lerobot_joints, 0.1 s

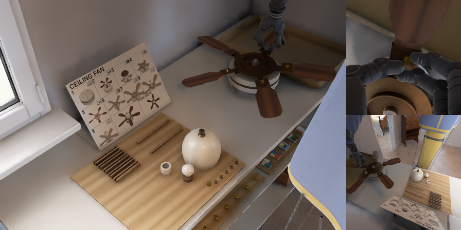R joints 89 42 -123 63 -52 12 -99, 926 -524 926, 10 3 -99, -81 -58 -10, 0, tips 0 -10 156, 15 20 162, -15 -1 155. Torso joints 915. Base. Camera -250 747 1996, 64 -39 -66, -55 -84 -3
{"j1.pos": 88.6, "j2.pos": 41.7, "j3.pos": -123.0, "j4.pos": 62.7, "j5.pos": -52.5, "j6.pos": 12.3, "j7.pos": -98.7, "grip.pos": 0, "thumb_x.pos": 0.0, "thumb_y.pos": -9.8, "thumb_z.pos": 155.6, "index_x.pos": 15.2, "index_y.pos": 20.0, "index_z.pos": 162.1, "middle_x.pos": -15.2, "middle_y.pos": -1.0, "middle_z.pos": 154.6, "t1.pos": 915.5, "forward.pos": 0.0, "left.pos": 0.0, "turn_left.pos": 0.0}

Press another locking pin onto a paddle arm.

{"j1.pos": 87.9, "j2.pos": 41.2, "j3.pos": -123.0, "j4.pos": 61.9, "j5.pos": -52.1, "j6.pos": 12.8, "j7.pos": -98.9, "grip.pos": 0, "thumb_x.pos": 0.0, "thumb_y.pos": 11.2, "thumb_z.pos": 140.9, "index_x.pos": 15.2, "index_y.pos": -9.8, "index_z.pos": 145.7, "middle_x.pos": -15.2, "middle_y.pos": -9.5, "middle_z.pos": 148.9, "t1.pos": 914.8, "forward.pos": 0.0, "left.pos": 0.0, "turn_left.pos": 0.0}
